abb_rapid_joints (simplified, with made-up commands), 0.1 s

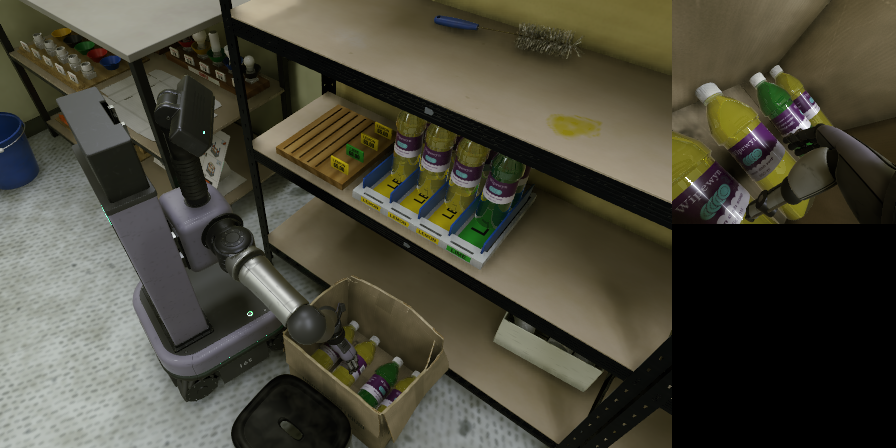R joints 91 85 28 116 28 56 -39, 261 -379 111, -6 20 -98, 25 -94 -21, 81, tips 12 -8 104, 17 87 105, 3 87 106, -10 87 102. Torso joints 196. Base. Camera -167 -947 1521, 39 55 -74, 82 -58 0
MoveAbsJ [91.0,85.1,28.5,115.6,27.7,55.8,-38.7], v10, fine, tool0;
g_MoveTo 80.6;
Set_thumb [12.5,-7.8,104.1];
Set_index [17.5,86.6,104.9];
Set_middle [3.2,87.0,105.5];
Set_ring [-10.3,86.5,102.5];
Set_torso [196.2];
Set_base [0.0,0.0,0.0];

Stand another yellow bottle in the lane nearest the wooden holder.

MoveAbsJ [86.4,79.6,28.8,111.6,22.5,57.8,-30.4], v300, fine, tool0;
Set_thumb [12.6,-7.8,104.3];
Set_index [17.4,86.0,105.0];
Set_middle [3.2,87.2,105.4];
Set_ring [-10.3,86.7,102.4];
